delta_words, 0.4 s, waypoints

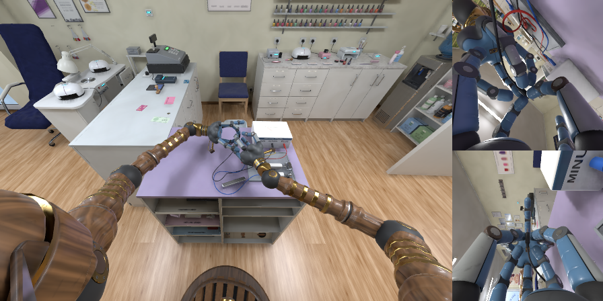R 77 572 636, -40 0 91, -65 71 -28, 35, tips 0 -27 179, 27 0 179, 0 27 179, -28 0 179. L 76 572 663, 98 0 -18, 0 100 0, 3, tips 0 11 163, 116 0 177, 0 -12 163, -116 0 177. Base. Camera 701, 0 72 69, 100 0 0

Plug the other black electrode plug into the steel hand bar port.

R left 2 tipaway 0 close 6t500505500i496500500m500495500r506500500 L right 0 close 3t500492494i500500500m500513491r500500500 B500500500
